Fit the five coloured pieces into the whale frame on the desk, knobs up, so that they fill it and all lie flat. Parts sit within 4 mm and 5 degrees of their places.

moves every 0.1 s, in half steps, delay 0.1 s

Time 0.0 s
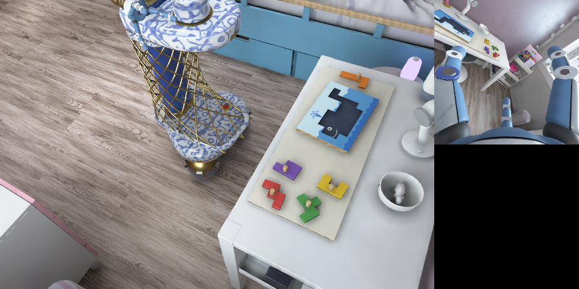C554 R429677503566515427429481432142t500418647i571541647m429541647e406588549

hold
B503498500
B511492500
B522483500
B532475500
B539469500
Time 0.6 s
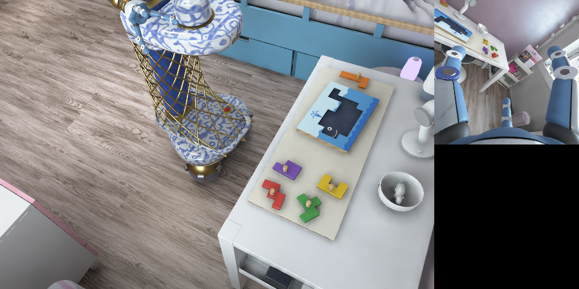C554 R431677495566515427429481432142t500418647i571541647m429541647e408588544

B543466499
B547464499
B546465500
B544466500
B537471500
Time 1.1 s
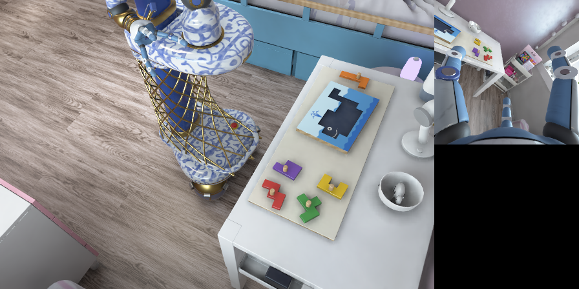C554 R440677465566515427429481432142t500418647i571541647m429541647e417588515

B529477500
B520485500
B509493499
hold
hold
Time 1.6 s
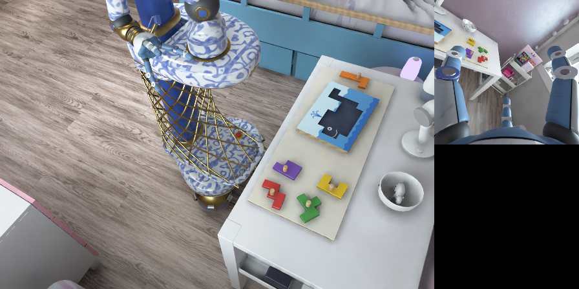C554 R445677451566515427429481432142t500418647i571541647m429541647e423588498

hold
hold
R493508490500500506500t500504500i496498500m504498500
R485518478498498515500t500510500i492495500m508495500
R472534455497494530500t500512500i490494500m510494500
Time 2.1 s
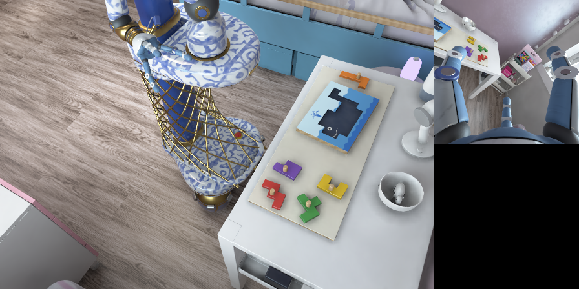C554 R443678451566517427430479432142t500421647i568539647m432539647e422588498

R460550436497492544500t500510500i491495500m509495500
R456558420497488552500t500507500i491495500m509495500
R460562412495484556500t500505500i491495500m509495500
R464564405495482559500t500505500i491495500m509495500
R470564400496480561500t500506500i491495500m509495500
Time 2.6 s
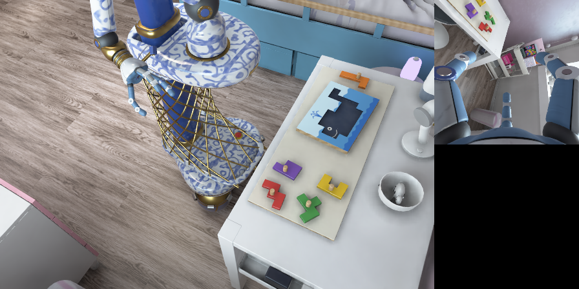C554 R433693431562542434455449426109t500435647i553531647m447531647e420591489

R481560397496476558500t500507500i491495500m509495500
R493560395496472558500t500508500i490494500m510494500e506516442
R504560393498468559500t500508500i490494500m510494500e512516437
R517556395499464558500t500508500i490494500m510494500
R534552398499460555500t500508500i490494500m511494500
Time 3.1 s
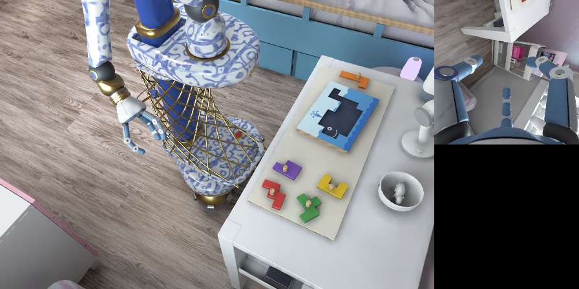C554 R431711403549569447508436424079t500447647i539522647m461522647e421596472

R546548403501458551500t500508500i489494500m511494500
R560544412501458548500t500511500i494496500m506496500
R570540422503456544500t500512499i495497499m505497499
R583538431504454543500t500513499i496498499m504498499
R591536440504454540500t500503499i495497498m505497498
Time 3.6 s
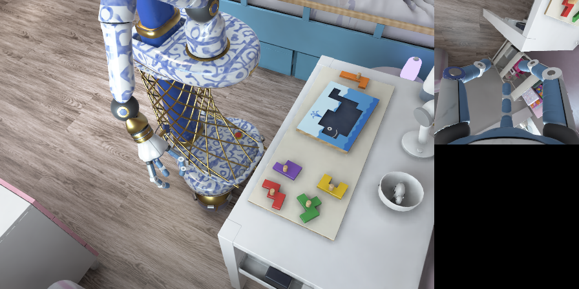C554 R446724381533588465563452439051t500463647i528516647m473516647e434602450

R600532451506454536500t500509497i484491494m516491494
R606528464507454531500t500503501i500500501m500500501
R613524475507454529500t500502501
R617522485509456527500t500500501i502501501m498501501
R619520496509456524500i503502501m497502501
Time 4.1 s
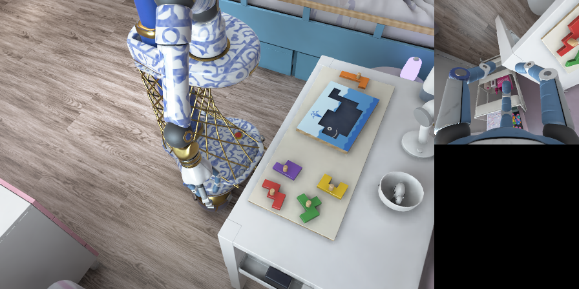C554 R474733371518597482594478473040t500470646i523513646m477513646e464608434

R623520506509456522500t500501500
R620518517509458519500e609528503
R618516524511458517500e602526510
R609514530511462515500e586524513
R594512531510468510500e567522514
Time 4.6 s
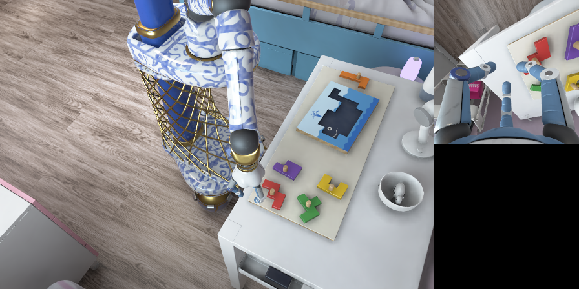C554 R506738375504600495599497512042t500471646i525514647m475514647e494615433

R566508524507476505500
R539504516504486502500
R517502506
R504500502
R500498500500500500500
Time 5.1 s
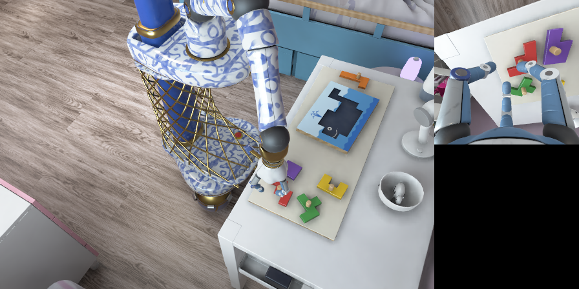C554 R519739380500600500596500527042t500471646i525515647m475514647e505618435

hold
hold
R506500503
R515500510
R530500521500498500500
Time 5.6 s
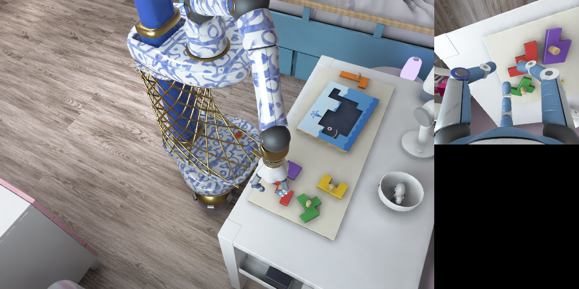C554 R519739381500600500596500527042t500471646i525515647m475514647e505618435

R541500527
R535500523
R519500515
R508500506
hold
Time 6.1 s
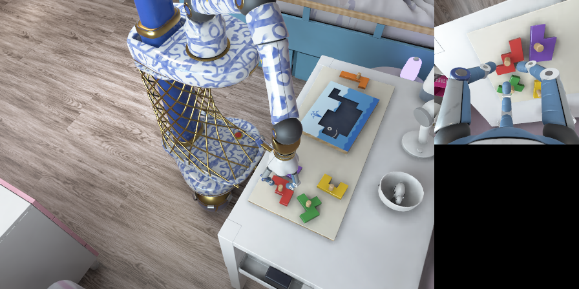C554 R527739386500600500596500528042t500471646i525515647m475514647e509617439

hold
hold
R501510501500498500500t500504500i495497500m505497500
R501526501501496499500
R500542500t500504500i495497500m505497500
R500552500500498500500t500504501i495497500m505497500
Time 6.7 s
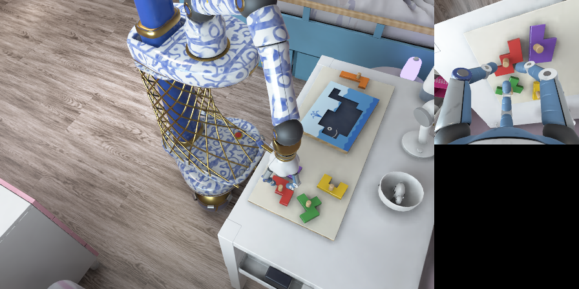C554 R527742386500600501596500529035t500474646i522513647m478513647e510619437

R501544501t500504501i495497500m505497500
R500528500t500505500i495497500m505497500
R499514501t500506500i495497500m505497500
Rt500506500i495497500m505497500
Rt500506500i495497500m505497500
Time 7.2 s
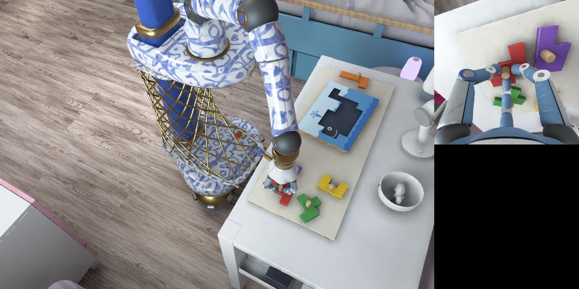C554 R527752386500600501595500530020t500481647i515509647m485509647e510626434

Rt500506499i495497499m505497499
Rt500501499i495497499m501499499
Rt500504498i495497497m506496497
Rt500511495i488493493m513492492
Rt500514494i485492491m517490490
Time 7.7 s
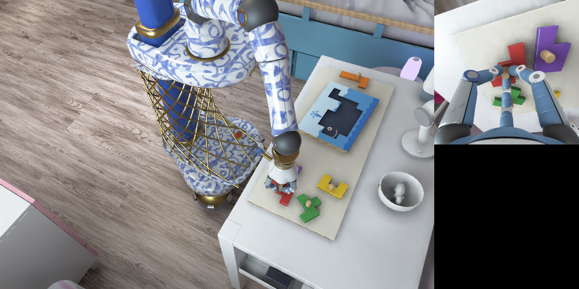C554 R527752387500600501595500530012t500484647i510506647m488507647e510625434

Ri486492491
Rt500512494
Ri486491491m515490491
hold
R500498500
R500490500
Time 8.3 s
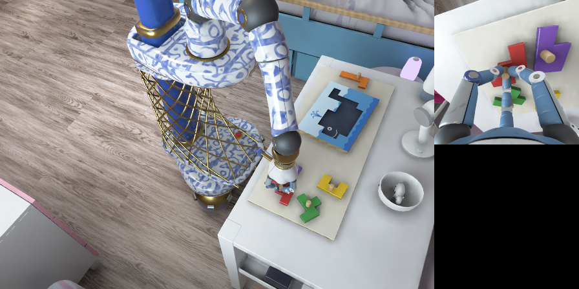C554 R527752387500600501595500530009t500486647i510506647m489507647e510626434

R500478500
R505462506500504503500
R516454515501512507500
R538456535501532510500
R557468556500550511500t500513494i485491491m516490490e567482563
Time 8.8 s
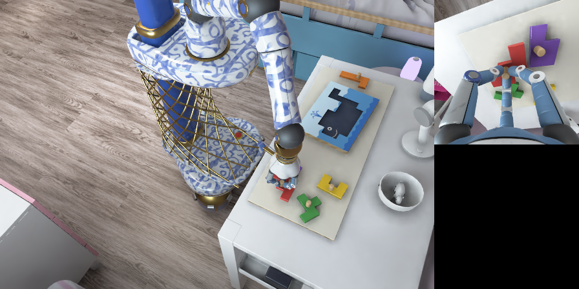C554 R529744388498600501597502526009t500486647i510506647m489507647e512621438

R571482571498560507500t500514492i483490489m518489488e572490569
R578492578497564503500t500516491i482489487m520487486
R578498578496566501500i481488487
R579500579496568501500
R582500580496570501500
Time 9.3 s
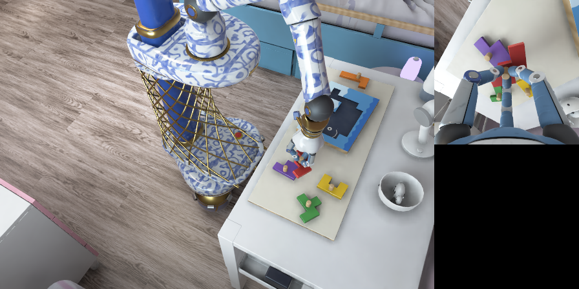C554 R547740407494600501596507472009t500486646i509506646m490507647e529617456

R579500579496568501500
R578500578496568501500
R579500579496570501500
R578502578496568501500e538524579
R575506578496564501500
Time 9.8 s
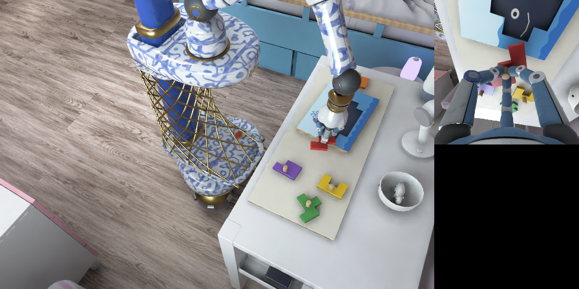C554 R568740429493600502559505419009t500486646i509506646m490507647e542620476

R561514563497554500500
R544520544497540500500
R523518522499522499500
R510510507
R500506500t500514493i484490489m517488488
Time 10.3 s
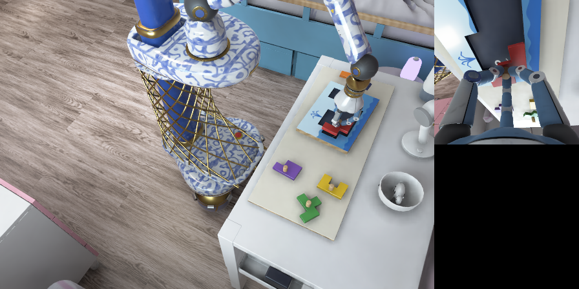C554 R583744444493600502519503402009t500486646i509506646m490507647e548628490

R499502499500500500500t500511495i487491492m514490491
hold
R500498500t500512494
R500500500
R501504499500502500500
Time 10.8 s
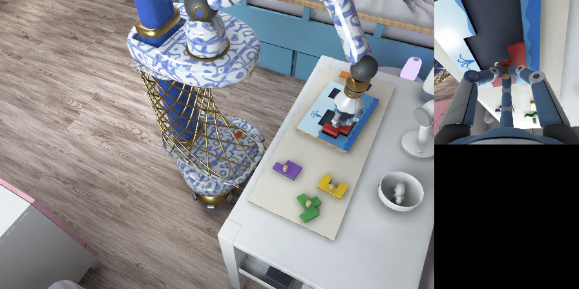C554 R583744444493600502519503402009t500486647i510506646m489506647e549628489

R501508499
R501510499
R501510499
R500510500
R500510500
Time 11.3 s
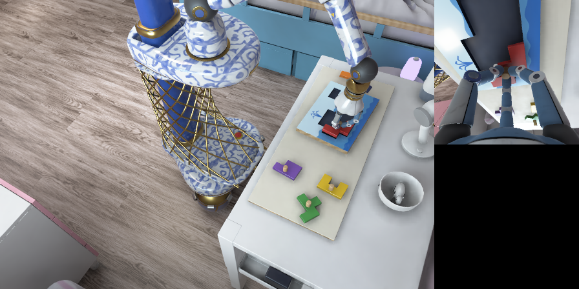C554 R583746443493600502518503402009t500486647i510506646m489506647e549630489

R500506500
R501504499
R500504500497500497500
R497506500497500494500
R497508500498500491500
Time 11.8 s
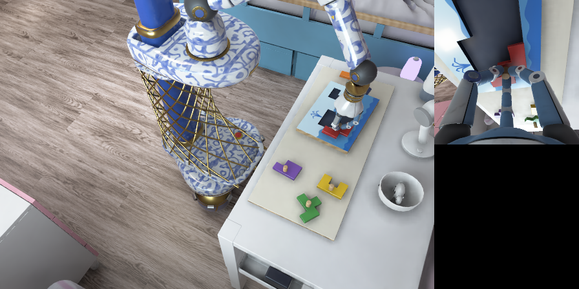C554 R583749443494600501518502402009t500486647i510506646m489506647e549631489

R496510498498500491500
hold
R499500499499500499500t500514493i486492491m515490490
Rt500513494i487492492m514490491
R500502500t500514493i485491491m516489490
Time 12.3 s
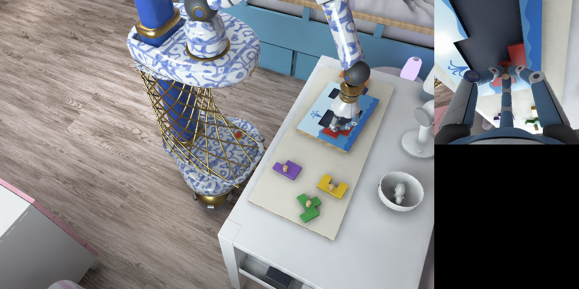C554 R583750443499600500518500402009t500486647i510505646m489506647e549629488

Rt500510495i490494494m511492494
Rt500503498i496498498m504497498
R500504500t500499500i501500500m499500500
Rt500499500i501501500m499501500
Rt500498500i502501500m499501500
Rt500498500i502501500m498501500
R500498500t500495500i506503500m495503500
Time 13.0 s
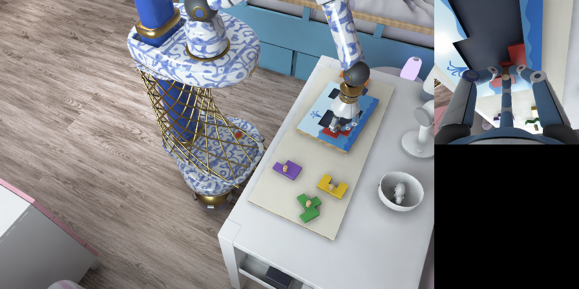C554 R583751443499600499518499402014t500483647i512507647m488507647e549629488

R500488500t500490500i510506500m490505500
R500476500t500489500i512507500m489506500
R496464498499498501500
R489458494494494503500
R470462479486482508500
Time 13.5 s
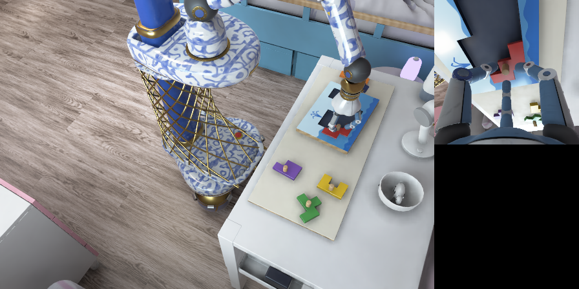C554 R582746443499600499519499402039t500472647i523513647m477513647e548626489

R446472463475470515500e497482538
R424486448468458521500
R410494439465452527500
R405500433469450531500
R406502434475450532500
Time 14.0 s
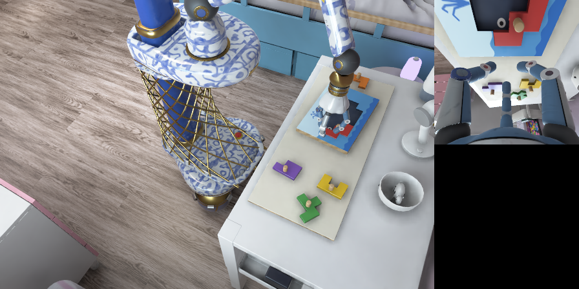C554 R566740431489596474548482414042t500471647i525515647m475514647e546621497

R404504431486450529500
R402504430498452527500
R411504433503456524500
R422504442505460520500
R446504463504474513500
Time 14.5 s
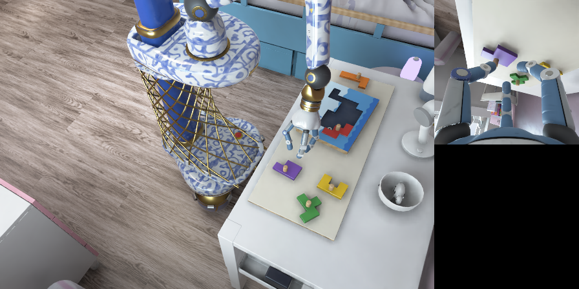C554 R541740412482589458584492447042t500471647i525515647m475514647e544620486

R471502480504486507500
R489500494
hold
hold
R497506494517500492500t500504500i497498500m504498500
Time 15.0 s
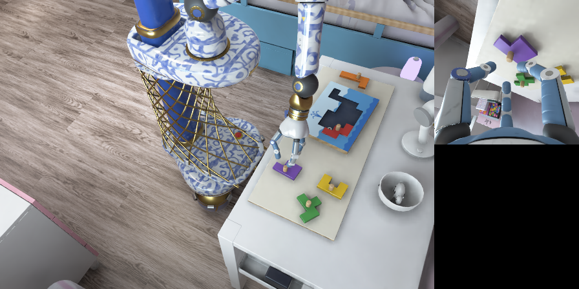C554 R533741406482589458591499459042t500471647i525515647m475514647e541618478

R495512491537500484500t500506500i495497500m506497500
R494520484546498479500t500506500
R496528484548498478500t500506500i495497500m506497500
R498532489539498480500t500506500i495497500m505497500
R498532491529500484500t500506500i495497500m506497500
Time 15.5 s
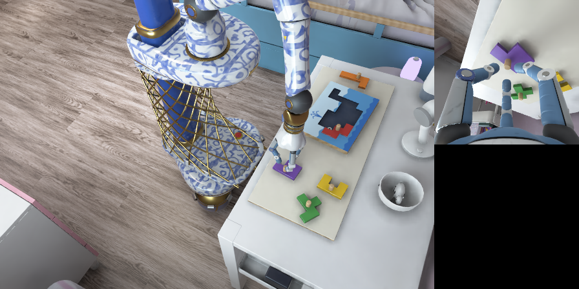C554 R533746405494599486591500459029t500478647i520512647m481511647e522613452

R499524496516500491500t500506500i495497500m506497500
R500516497t500506500i495497500m506497500
Rt500506499i495497499m506496499
R500502500500500500500t500506499i495497499m506496499
Rt500503498i496498498m505497497
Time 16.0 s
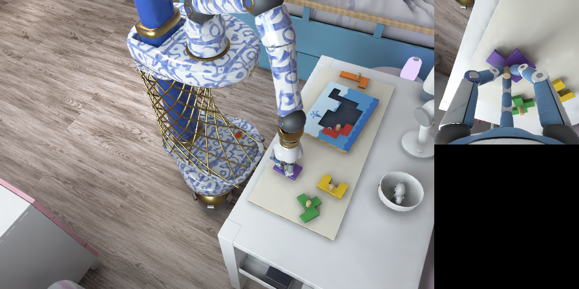C554 R533752404501600500592499460012t500486647i514508647m489507648e514618441

Rt500509495i489493493m512492492
Rt500515492i482489488m519488487
Rt500517491i480489487m521488486
hold
Rm520488486
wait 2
R501486501
